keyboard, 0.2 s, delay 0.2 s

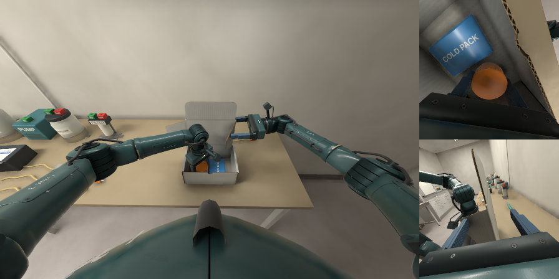R 94 377 450, -100 9 0, 0 -1 100, 90. L -42 548 368, 0 100 0, -72 0 -69, 64. Base. Head 0 45. Camera 588, 0 70 71, 100 0 0

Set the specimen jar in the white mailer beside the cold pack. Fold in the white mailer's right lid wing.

R> a5 r1 w1 L> x9
